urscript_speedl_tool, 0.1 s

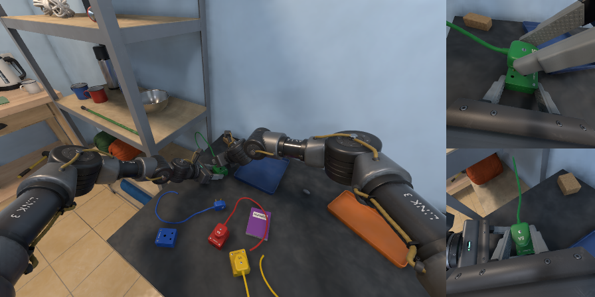R -18 547 581, -41 71 58, 82 0 58, 37. L -31 613 566, 68 56 48, 57 0 -82, 59. Base. Camera 1431, 0 64 77, 100 0 0

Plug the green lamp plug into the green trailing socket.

speedl(in_tool([-0.029, 0.007, 0.041, -0.05, -0.05, -0.05]), a=5) # right
rq_move(193) # right
speedl(in_tool([0.000, 0.000, 0.000, 0.00, 0.00, 0.00]), a=5) # left
rq_move(140) # left
set_base([0.000, 0.000, 0.00])
